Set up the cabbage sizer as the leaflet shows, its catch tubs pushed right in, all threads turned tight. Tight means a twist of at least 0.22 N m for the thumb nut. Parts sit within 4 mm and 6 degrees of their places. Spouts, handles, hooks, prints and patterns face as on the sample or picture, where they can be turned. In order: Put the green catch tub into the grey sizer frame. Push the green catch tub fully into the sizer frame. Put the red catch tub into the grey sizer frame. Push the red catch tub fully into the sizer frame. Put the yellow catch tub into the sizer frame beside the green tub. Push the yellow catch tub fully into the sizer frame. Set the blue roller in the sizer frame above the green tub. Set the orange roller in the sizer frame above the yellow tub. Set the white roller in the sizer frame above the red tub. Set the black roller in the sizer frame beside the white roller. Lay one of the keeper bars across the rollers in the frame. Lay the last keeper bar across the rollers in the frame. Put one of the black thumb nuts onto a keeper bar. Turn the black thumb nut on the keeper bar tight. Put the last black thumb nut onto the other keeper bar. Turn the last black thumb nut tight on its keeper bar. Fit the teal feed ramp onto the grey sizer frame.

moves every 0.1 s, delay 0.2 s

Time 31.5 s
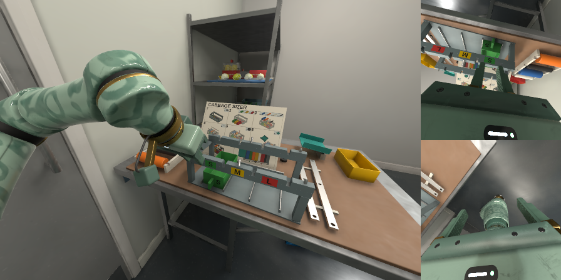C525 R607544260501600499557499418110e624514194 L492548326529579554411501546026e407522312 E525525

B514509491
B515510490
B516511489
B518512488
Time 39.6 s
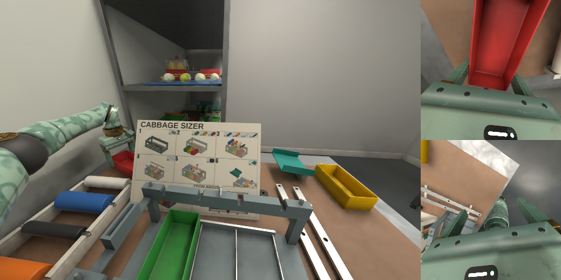C525 R607544260501600499557499418110e624514194 L402588385501600502449502414082e400537312 E525525

hold
hold
L499492500
L499485499
L501480498
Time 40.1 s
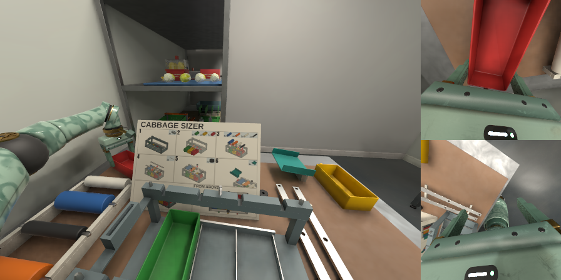C525 R607544260501600499557499418110e624514194 L402588385501600502449502414082e400537312 E525525

L501479498
L502478497500498500500
L503478496500495500500
L504479495500486500500
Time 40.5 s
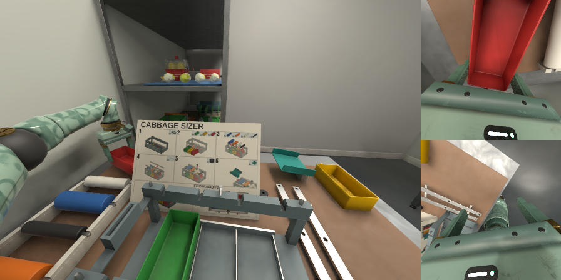C525 R607544260501600499557499418110e624514194 L402579385501600502449502414082e401533312 E525525

L505481494500476500500
L505483493500469500500
L505484493500466500500
L506484493500465499500
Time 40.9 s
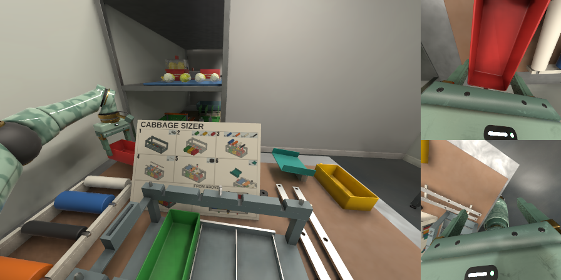C525 R607544260501600499557499418110e624514194 L404571383500600502473502404082e399530310 E525525

L506484493499465499500
L506483492499465499500
L506484492500464500500
L506484492500464500500
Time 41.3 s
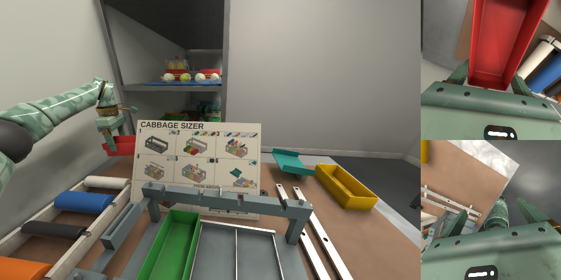C525 R607544260501600499557499418110e624514194 L406564380500600502526502403082e398528309 E525525

L506484493500465500500
L506484493500465500500
L506484493500465499500
L505484493500466499500
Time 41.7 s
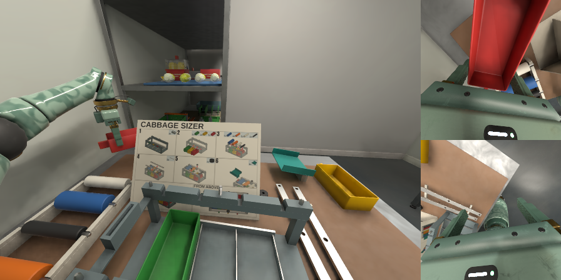C525 R607544260501600499557499418110e624514194 L409558377500600502572502430082e398526308 E525525

L505485493500468500500e500490496
L504488494500475500500e500491497
L503491496500483500500e501493498
L502496498500491500500
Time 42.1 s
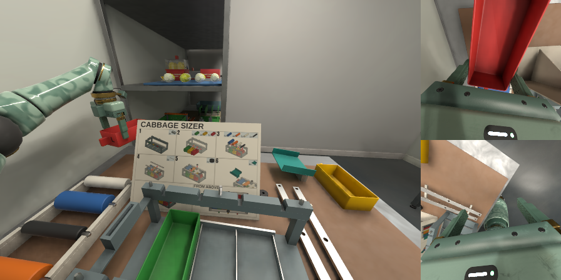C525 R607544260501600499557499418110e624514194 L411552374500600502596501472082e398523306 E525525

hold
hold
hold
B498499500
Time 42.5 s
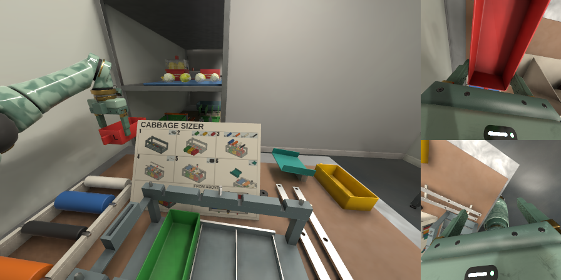C525 R607544260501600499557499418110e624514194 L412550373500600502599501484082e398522306 E525525

B491495500
B480490500
B469485500
B460481500
L499498498 B453477500
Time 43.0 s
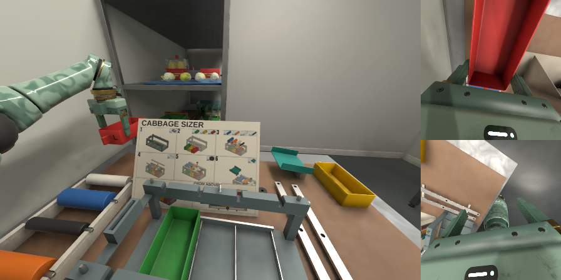C525 R607544260500600499557499418110e624514191 L412551373500600502599501484082e398522303 E525525

B447474500
B443472501
B441471501
B442471500
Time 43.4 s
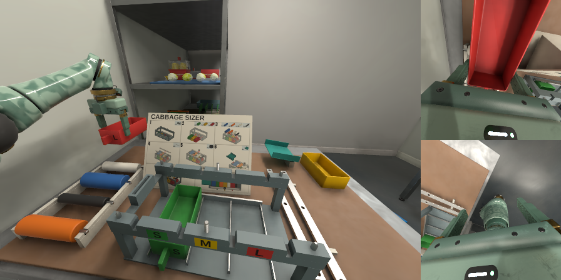C525 R607544260501600499557499418110e624514190 L412550373500600502599501484082e398522302 E525525

B444472500
B449475500
B455478500
B462481500
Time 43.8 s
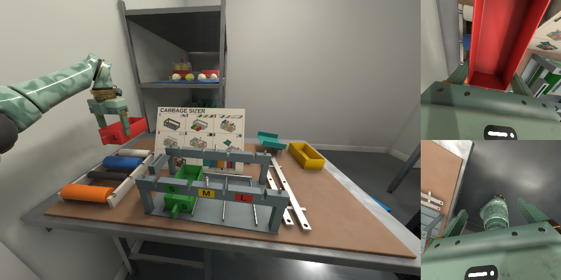C525 R607544260500600499557499418110e624514191 L412550374500600502599501484082e398522304 E525525

B472486501
B483491501
B493496500
hold
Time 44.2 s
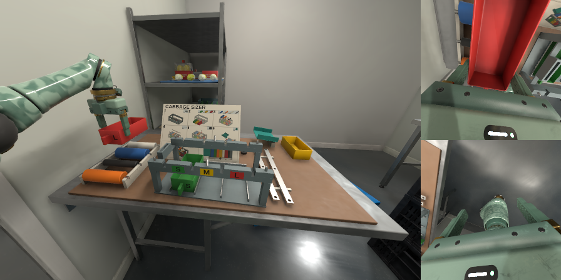C525 R607544260501600500557500418110e624514194 L412550374500600502599501484082e398522307 E525525

hold
hold
hold
hold
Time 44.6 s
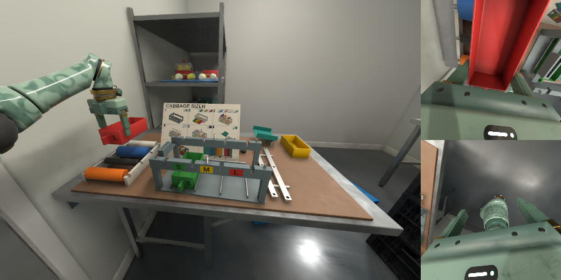C525 R607544260501600499557499418110e624514194 L412550373500600502599501484082e398522306 E525525

hold
L507498494
L515496488
L525494480
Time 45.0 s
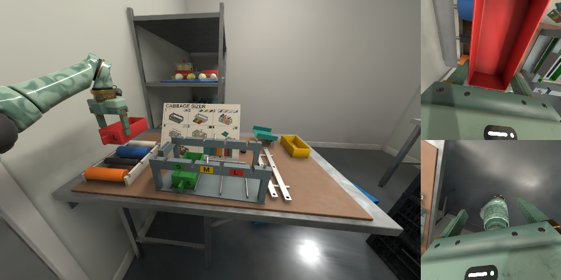C525 R607544260501600499557499418110e624514194 L413550373500600502599501484082e397522306 E525525

L533494474
L538493470
L541492468
L543492467
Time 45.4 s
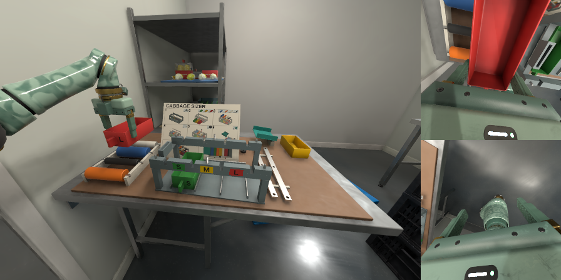C525 R607544260501600499557499418110e624514194 L426548363499600503599501484082e394523303 E525525

L544492467
L543492467
L543492467e510493505
L543493467
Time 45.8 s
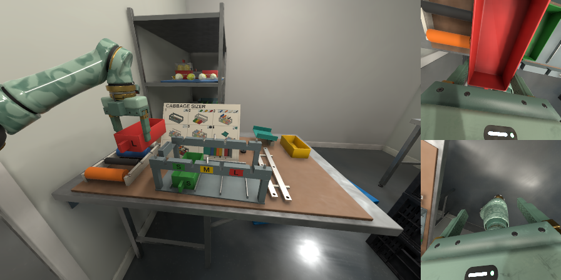C525 R607544260501600499557499418110e624514194 L445545349500600503599501484082e396522304 E525525

L544492467
L543492467
L543492467
L544492467e528490512
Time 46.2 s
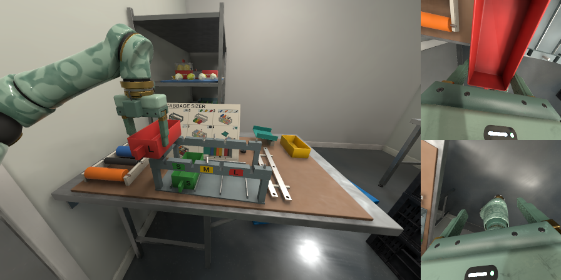C525 R607544260501600499557499418110e624514194 L463542335500600503599501484082e403519308 E525525

L544493467e530489511
L544493467
L544492467
L544492467
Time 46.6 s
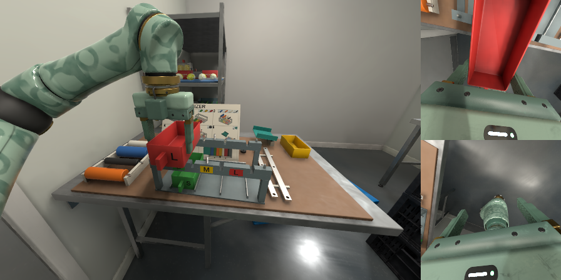C525 R607544260501600499557499418110e624514194 L482539321500600502599500484082e416514313 E525525

L544494467
L543499467
L542507468
L537521473
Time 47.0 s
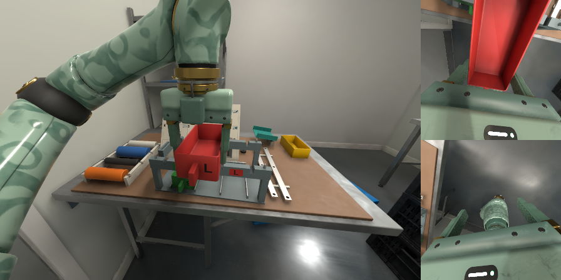C525 R607544260501600499557499418110e624514194 L501537307500600502599500484082e435512317 E525525

L530534479
L518545486
L509551493
L503553497e504543511
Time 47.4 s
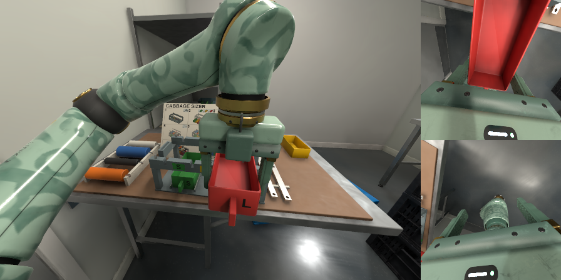C525 R607544260501600499557499418110e624514194 L513551298500600502599500484082e448521321 E525525

L501550499500500499500
L500543499
L500533499
L500522499
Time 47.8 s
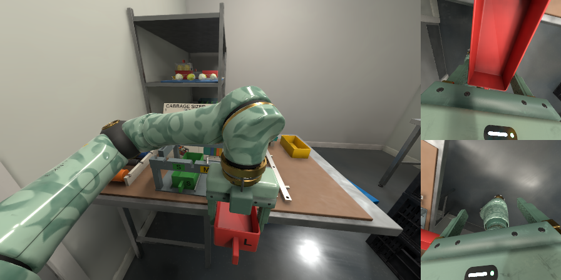C525 R607544260500600499557499418110e624514194 L514573297501600501599499483082e449537325 E525525

L500513499
L500507500
L499505500
hold
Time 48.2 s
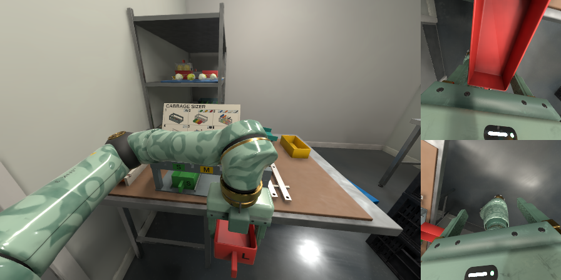C525 R607544260500600499557499418110e624514194 L514581297502600501599499483082e449542325 E525525

hold
hold
L501498506500501500500
L502498512501502500500
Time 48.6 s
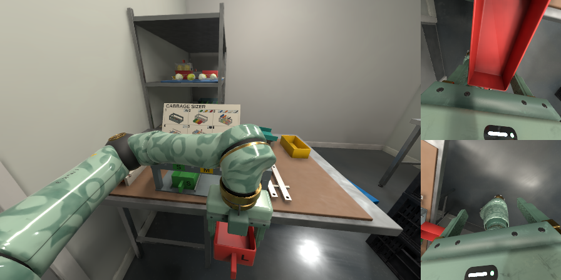C525 R607544260500600499557499418110e624514194 L514581297502600501599499483082e449543325 E525525

L502499516
L503501517501501500500
L503505515
L502509514
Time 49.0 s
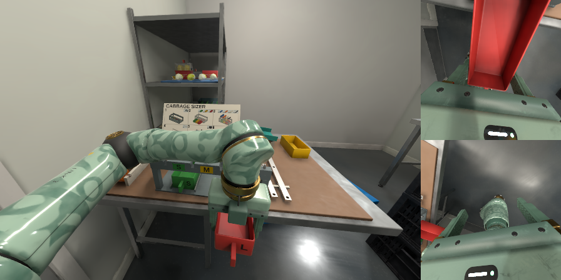C525 R607544260501600499557499418110e624514194 L516582305501600502598499481082e447541325 E525525

L502509514500499500500
L502506514500498500500
L501504515499498501500
L502503516498497501500
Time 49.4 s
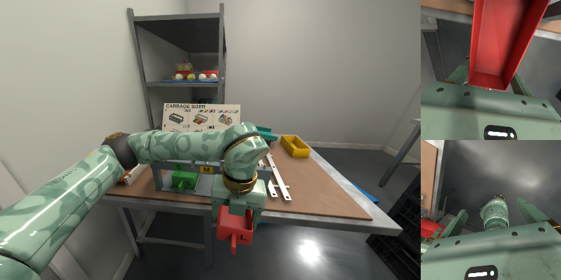C525 R607544260501600499557499418110e624514194 L517584310502600503598499482082e446543326 E525525

L503500517
L503500518
L503500521501500500500
L503501523500501500500
